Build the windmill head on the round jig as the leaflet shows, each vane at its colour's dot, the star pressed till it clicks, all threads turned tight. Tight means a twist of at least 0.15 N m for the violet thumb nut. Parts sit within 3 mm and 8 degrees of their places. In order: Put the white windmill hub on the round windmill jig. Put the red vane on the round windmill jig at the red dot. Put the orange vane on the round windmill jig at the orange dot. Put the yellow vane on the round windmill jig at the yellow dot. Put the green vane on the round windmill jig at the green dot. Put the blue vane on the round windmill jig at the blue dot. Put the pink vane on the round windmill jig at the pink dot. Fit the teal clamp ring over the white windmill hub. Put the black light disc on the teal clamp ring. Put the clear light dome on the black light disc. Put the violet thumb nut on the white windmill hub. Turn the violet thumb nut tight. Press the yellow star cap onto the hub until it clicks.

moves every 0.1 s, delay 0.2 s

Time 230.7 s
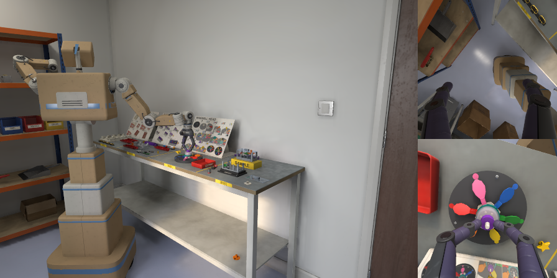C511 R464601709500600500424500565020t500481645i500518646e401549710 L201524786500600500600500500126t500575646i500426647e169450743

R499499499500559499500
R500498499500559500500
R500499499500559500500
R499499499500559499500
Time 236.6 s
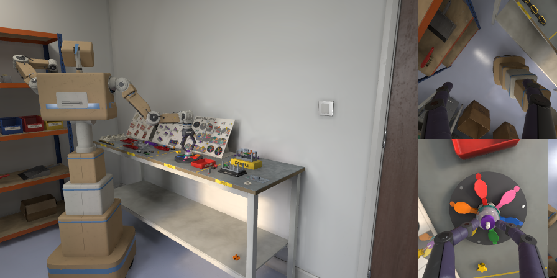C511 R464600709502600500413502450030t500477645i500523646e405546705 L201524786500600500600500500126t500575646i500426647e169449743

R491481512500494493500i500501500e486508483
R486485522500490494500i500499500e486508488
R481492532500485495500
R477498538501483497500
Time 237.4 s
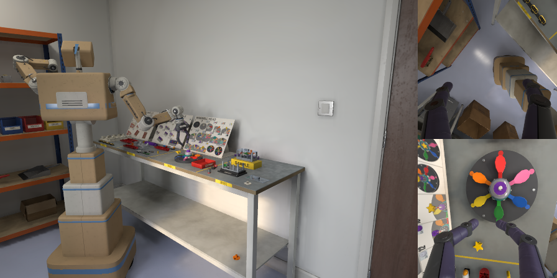C511 R455592727517598503431514429032t500475646i500523647e395552697 L201524786500600500600500500126t500575646i500426647e169449743

R476501544500480500500
R479505539500482502500
R483512531498486505500
R489518521496490508500
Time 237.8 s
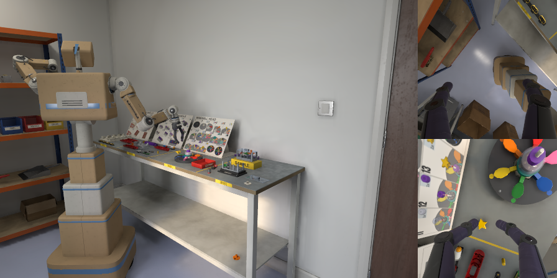C511 R445592746517598506453513413032t500475646i500523647e393554702 L201524786500600500600500500126t500575646i500426647e169449743

R495524512494494511500
R498523505495498510500
R499517501
R499510499500500501500
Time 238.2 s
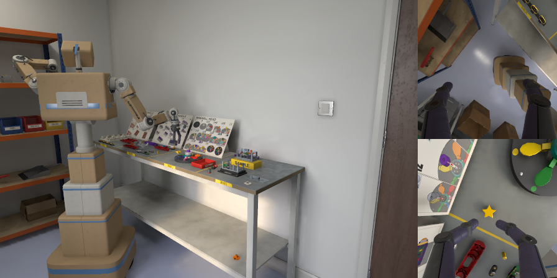C511 R440600756505600502467504406032t500475646i500523647e392554714 L201524786500600500600500500126t500575646i500426647e169449743

hold
hold
R500498499500500500500
hold
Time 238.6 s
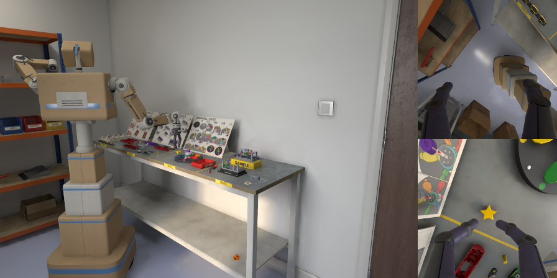C511 R440605756500600500467501406032t500475646i500523647e390554719 L201524786500600500600500500126t500575646i500426647e169449743

hold
hold
hold
R501499498
hold
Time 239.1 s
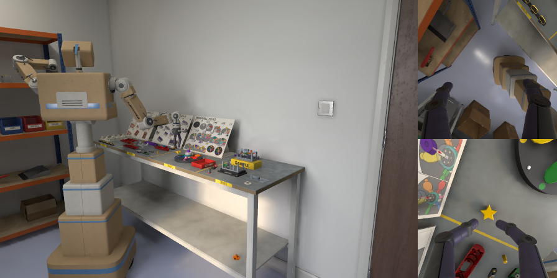C511 R440605756500600500467500406032t500475646i500523647e390554719 L201524786500600500600500500126t500575646i500426647e169449743

hold
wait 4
R499500499
R499502498
R499506498
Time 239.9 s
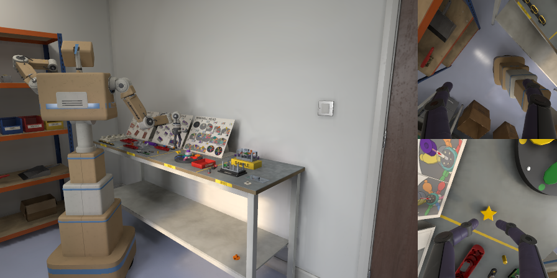C511 R440605756500600500467500406032t500475646i500523647e390554719 L201524786500600500600500500126t500575646i500426647e169449743

R499510498
R499513499
R499513499
R499511499
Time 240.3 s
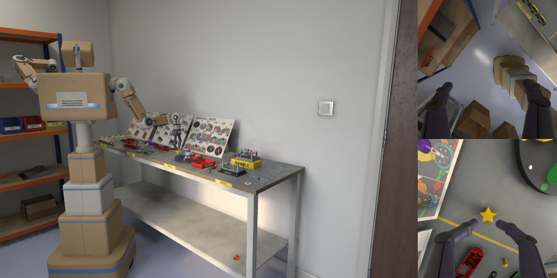C511 R440608756500600500467500406032t500475646i500523647e389555720 L201524786500600500600500500126t500575646i500426647e169449743

R499508499
R500504499
R500502499
hold
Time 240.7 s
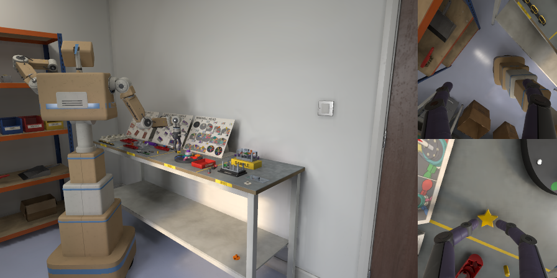C511 R440614756500600500467500406032t500475646i500523647e386555723 L201524786500600500600500500126t500575646i500426647e169449743

hold
Rt500505500i500495500
hold
Rt500505500i500495500
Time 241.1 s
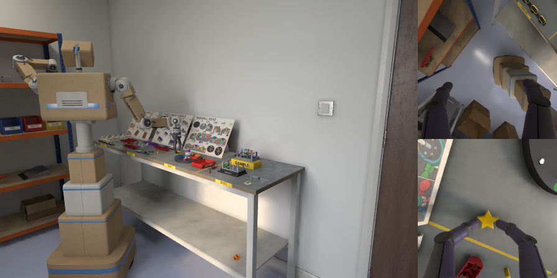C511 R440614756500600500467500406031t500476646i500523647e386555723 L201524786500600500600500500126t500575646i500426647e169449743

Rt500505500i500495500
Rt500505500i500495500
Rt500505500i500494500
Rt500506498i500491497
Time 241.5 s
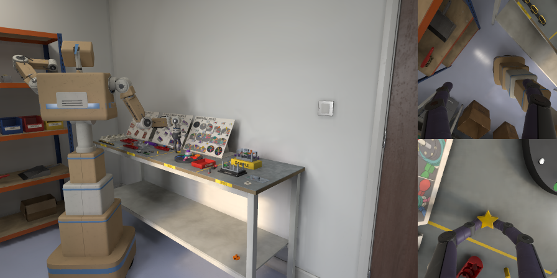C511 R440614756500600500467500406020t500482646i500518647e386555723 L201524786500600500600500500126t500575646i500426647e169449743

Rt500511495i500482492
Rt500516492i500475487
Ri500476488
Rt500513495i500483493
Rt500508497i500489496
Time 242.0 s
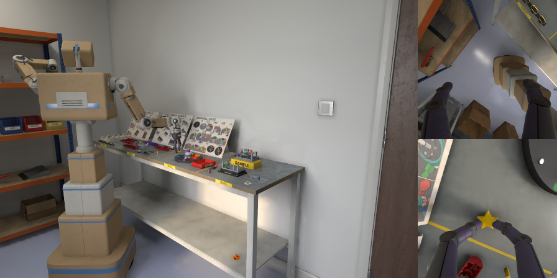C511 R440614756500600500467500406016t500483646i500516646e386555723 L201524786500600500600500500126t500575646i500426647e169449743

hold
hold
R500496499
R500493499
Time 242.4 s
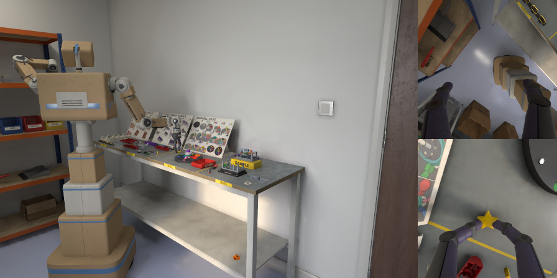C511 R440614756500600500467500406016t500483646i500516646e386555723 L201524786500600500600500500126t500575646i500426647e169449743

R500485498
R501477497500501499500
R503468493503501495500t500509497i500487495
R504462488506501491500t500511496i500484494
